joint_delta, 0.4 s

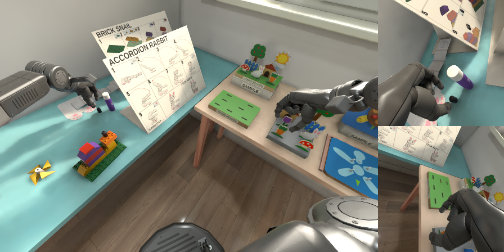R joints 44 138 -52 135 112 -25 6, 300 -439 933, 0 1 -100, 100 0 0, 28, tips 15 17 124, 15 76 125, 6 44 74, -10 40 66, -21 39 60. L joints 94 17 -98 45 86 -45 13, 738 129 803, -1 0 -100, -95 32 0, 16, tips 15 -25 125, 16 -69 125, 6 -43 74, -10 -40 66, -22 -39 59. Torso joints 195. Base. Camera 139 -33 1272, 56 -28 -78, -38 -92 6

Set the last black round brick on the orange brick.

Rt500500500i500501500m500500500r500500500l500500500 L479495497492483524505499t500500499i500500500m500500500r500500500l501500499 B500500500
